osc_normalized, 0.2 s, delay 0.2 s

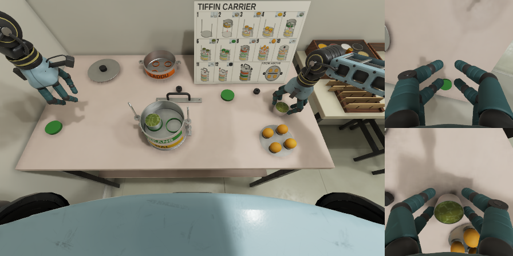R 501 -377 32, 0 0 -100, -70 -72 0, 42, tips 19 -29 131, 19 28 131, -19 33 131, -19 -33 131. L 443 399 161, 0 0 -100, -95 -32 0, 17, tips 18 17 131, 19 -17 131, -19 -17 131, -19 17 131. Base. Head 0 63. Camera 117 0 575, 45 0 -89, 0 -100 0

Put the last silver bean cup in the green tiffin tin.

[-0.003, 0.016, 0.094, 0.000, 0.002, 0.014, 0.21, 0.000, 0.000, 0.000, 0.000, 0.000, 0.000, 0.000, -0.007, -0.005, 0.000, 0.008, 0.000, 0.000, 0.000, 0.000, 0.000, 0.000, 0.000, 0.69, 0.000, 0.000, 0.000, 0.000, 0.000, 0.000, 0.000, 0.000, 0.000, 0.000, 0.000, 0.000, 0.000, 0.000, 0.000, 0.000, 0.000]
